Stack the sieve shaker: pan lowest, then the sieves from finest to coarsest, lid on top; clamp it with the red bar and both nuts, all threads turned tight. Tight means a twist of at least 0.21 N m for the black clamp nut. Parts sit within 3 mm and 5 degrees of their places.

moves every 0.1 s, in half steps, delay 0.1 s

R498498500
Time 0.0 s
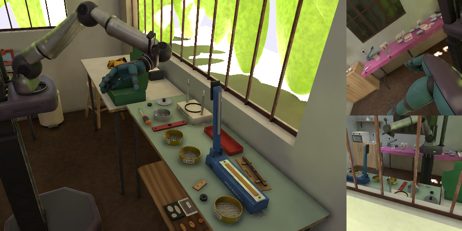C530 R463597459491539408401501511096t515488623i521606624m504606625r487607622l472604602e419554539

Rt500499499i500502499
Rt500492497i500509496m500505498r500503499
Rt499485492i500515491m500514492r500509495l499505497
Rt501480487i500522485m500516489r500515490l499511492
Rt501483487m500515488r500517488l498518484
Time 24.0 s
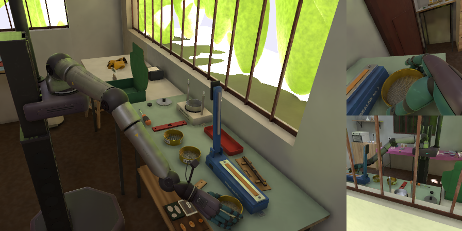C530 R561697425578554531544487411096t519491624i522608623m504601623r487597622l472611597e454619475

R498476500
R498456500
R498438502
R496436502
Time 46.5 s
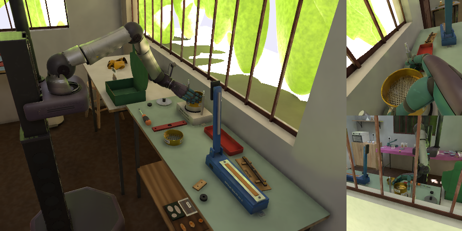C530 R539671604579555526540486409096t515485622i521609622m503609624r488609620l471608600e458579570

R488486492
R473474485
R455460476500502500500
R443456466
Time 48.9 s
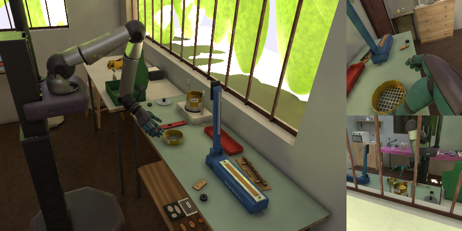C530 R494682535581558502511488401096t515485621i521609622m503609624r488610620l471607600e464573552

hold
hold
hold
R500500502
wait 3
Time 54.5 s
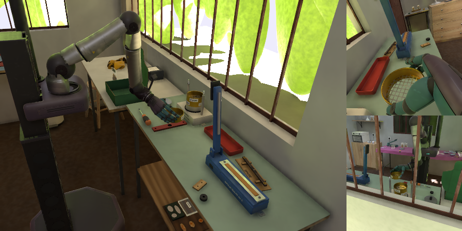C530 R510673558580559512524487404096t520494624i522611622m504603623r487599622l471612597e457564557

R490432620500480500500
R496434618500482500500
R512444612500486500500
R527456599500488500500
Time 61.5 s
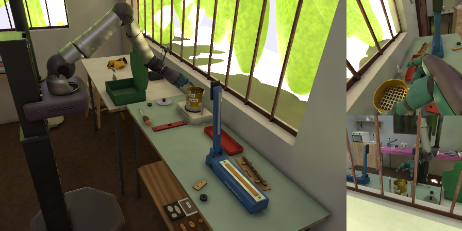C530 R527650599576561523540484410071t516488623i515606624m506543575r490540568l479538563e449557563

R470518513504494500500
R445536528508486498500t500513501i500485501
R421552539510480498500t499510500i499489500l500500499
R404564547514474498500t500509499i500489499e501524530
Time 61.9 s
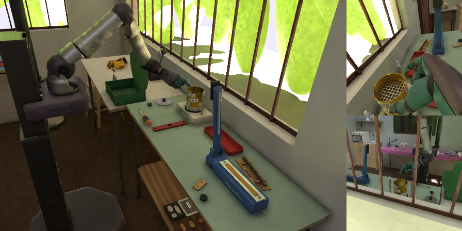C530 R522654602575560528544486411051t516501625i515591626m506543574r490541566l479539560e449558564

R396568552514470498500t500509500i500489500e503532536
R394570550514466498500t500510500i500488500
R394570548514462500500t500511500i500490500
R398570546512458502500t500509500i500495500
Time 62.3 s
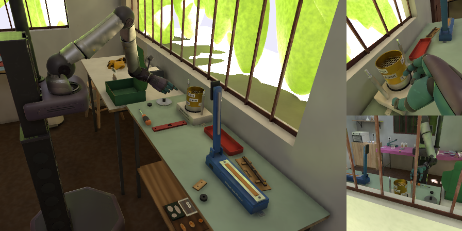C530 R505665611570556544558492419032t515512625i515577625m506543574r490541566l479539560e449562570

R402568545510456506500t500498500
R414570549508456508500t500502499i500493499m500501499r500500499l500500499
R434572552506460508500t500500499i500499500m500501500r500499500
R458568552504468506500t500507499i500495499m500500499r500500499
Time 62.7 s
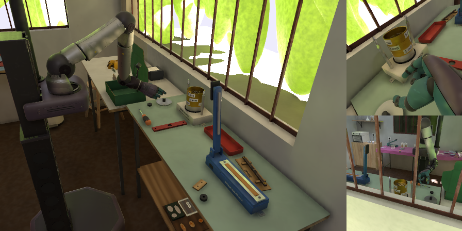C530 R489677620555555563576498435025t515517624i515571625m506543573r490540565l479539559e449569576

R484558545502480504500t500504500i500502500m500500501r500500501
R497540532500490502500i500497500
Ri500502501l500500501
Rt500503500i500497500r500500499l501500500
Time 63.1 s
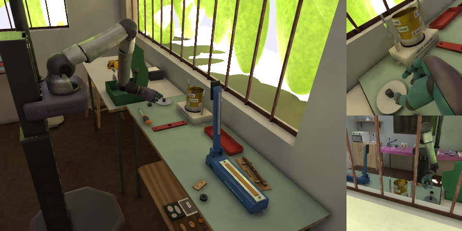C530 R486685628546555569583500444020t515521624i515571625m506543574r490540566l479539559e451577580

Rt499500500i500502500r500499500
Rr500500501
Rr500500501
Rt500499500
hold
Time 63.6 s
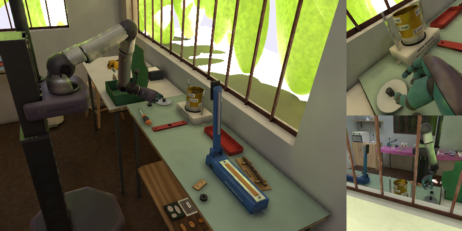C530 R486687628546556569583500445021t515522624i516573625m506544574r490540566l479539559e451578580

R504504504
R510516514
R517532525
R523542535
R525546539
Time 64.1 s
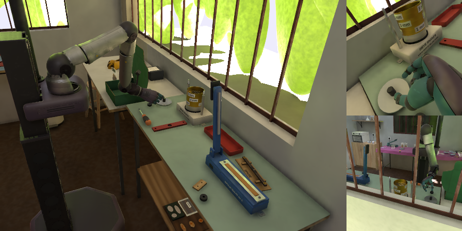C530 R488690631546556569583500445021t515521624i516573625m506544574r490540566l479539559e451580581

R525542539
R523534533
R519526527
R513516520
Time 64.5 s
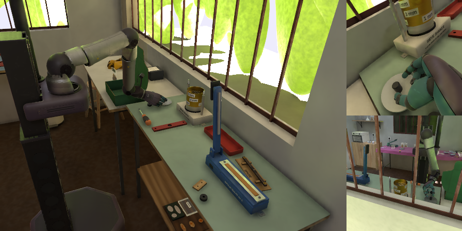C530 R492697638546556569583500445021t515521624i516573625m506544574r490540566l479539559e451589585

R506508510
hold
hold
R500498498
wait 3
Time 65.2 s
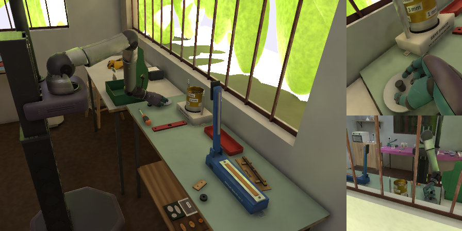C530 R493699640546556569583500445021t515521624i516573625m506544574r490540566l479539559e451591586

Rt500504500i499496500
hold
Rt500504500i499495500
Rt500504500i500495500
Ri500495500
Rt500503500i500494500
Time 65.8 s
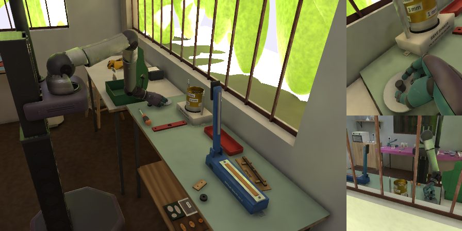C530 R493698640546556569583500445014t515526624i515568626m506543574r490540566l479539559e451591586

Rt500503500i500494500
Rt500503500i501494500
Rt500504500i501494500
Rt500499500i500498499
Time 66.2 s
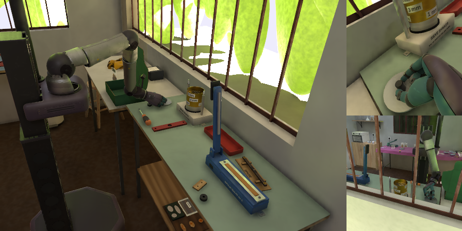C530 R493698640546556569583500445008t515529624i515562626m506543574r490540566l479539559e451591586

Rt500504499i500494498m500500499r500500499
Rt500509498i501491497m500500497r500500497l500500497
Rt501509498
Rt501510498m500500497r500500497
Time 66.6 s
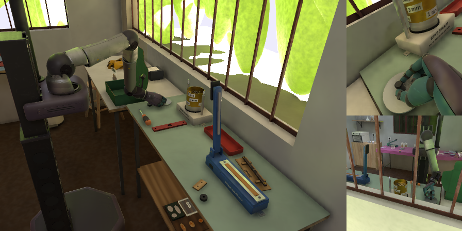C530 R493698640546556569583500445007t515529624i516559625m506544572r490540565l479539558e451591586

Rm500500497r500500497l501500498
Rm500500497r500500497l501501498
Rm500500497r500500497l500501498
hold
R500494498m500500497r500500497l500500498
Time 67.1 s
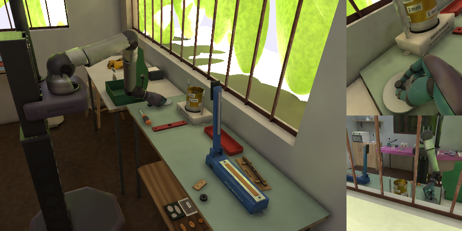C530 R493698640546556569583500445006t515530624i516560626m506544568r490540560l479540554e451591586

R500474496
R502448492i501491497m500500497r500501498l500501498
R505422474500502500500
R510408452500506500500m500500497r500501499l500501499
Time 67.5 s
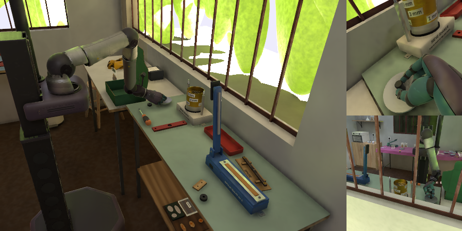C530 R493694640546556569583500445006t515530624i516559626m506544565r490540558l479541552e451588585

R517406425500510500500
R523410405500512500500m500501498r499501499l500501499
R526418393500514500500
R526422387500516500500
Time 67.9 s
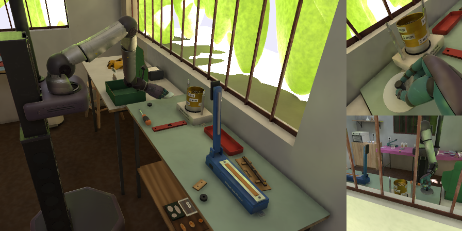C530 R496679628549556567580500440007t515530624i516559625m506545563r490541557l478542551e451574577

R526424385502518498500i501492498r500502499
R526424383502520498500
R530424385500520500500
R534424387500522500500
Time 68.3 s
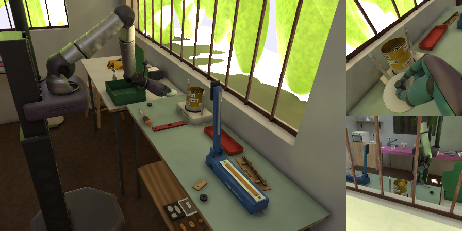C530 R501667609556555562574500433007t515531624i515560626m506545562r490543556l478542551e450560566

R540424391500522500500
R546426398500522500500
R557436422500520500500
R562448446500516500500
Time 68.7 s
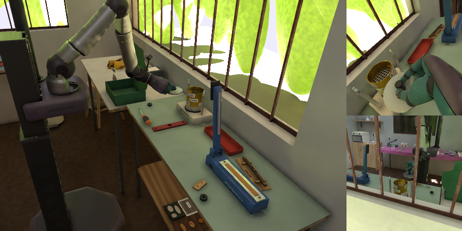C530 R508655591563555554565500424007t515531624i515560626m506545562r490543556l478542551e446548555

R561468478500512500500
R552482498
R532492507
hold
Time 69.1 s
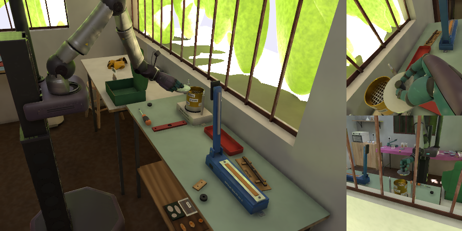C530 R518649587566556550560500420007t515531624i515560626m506545562r490543556l478542551e443545550

hold
hold
R518502513
R539506529502500498500
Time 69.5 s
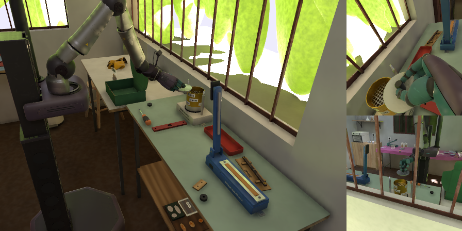C530 R520649588566556550560500420007t515531624i515560626m506545562r490543556l478542551e444545551

R562510546
R574512553502500498500
R578512555502500498500
R572514552504500498500
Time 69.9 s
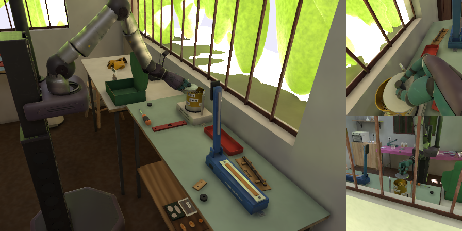C530 R530651595567555550560501420007t515531624i515560626m506545562r490543556l478542551e447550554

R553518538
R531522523502500498500
R514522510
R504520502
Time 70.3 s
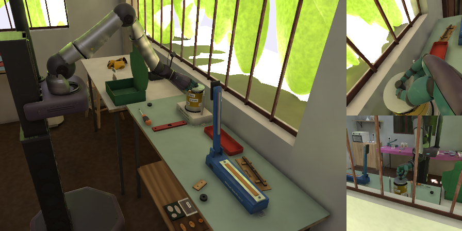C530 R539654602567553551560501420007t515531624i515560626m506545562r490543556l478542551e452557558

R500520500
R498518498
R498514498
Rt502508497
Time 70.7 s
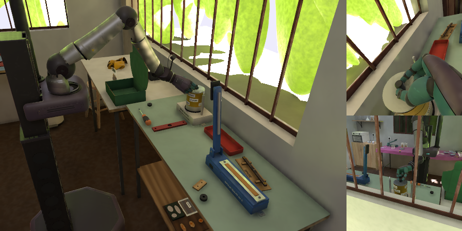C530 R539658602568553551560501420007t515531624i515560626m506545562r490543556l478542551e454560559

hold
hold
hold
R498494498
R498488498
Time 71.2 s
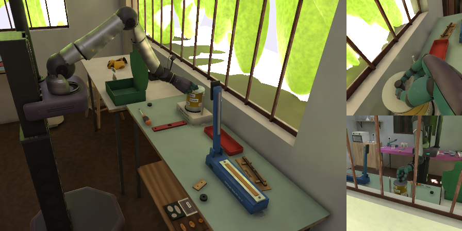C530 R539658602568553551560501420007t516530624i516559626m506545562r490543556l478542551e454561559

R500482498
R500480498
R498484498
hold
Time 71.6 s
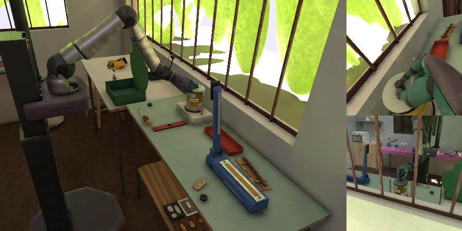C530 R539656602568553551560501420007t516530624i516560626m506545562r490543556l478542551e453559559

hold
hold
R500498498496500500500
R500500498492500500500
R500502498490500500500
